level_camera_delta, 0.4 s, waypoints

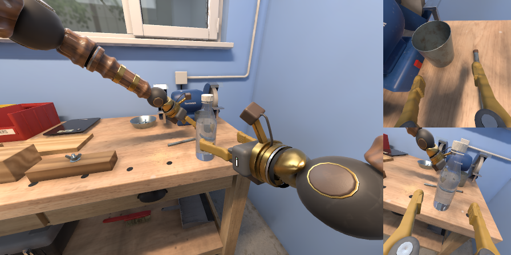R 80 159 284, -34 22 91, 94 -1 35, 96. L -4 220 560, 58 68 45, 62 -1 -78, 100. Camera 269, 0 39 92, 100 1 0

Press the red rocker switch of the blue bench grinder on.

R500499500500500500500 L463438443501498500500
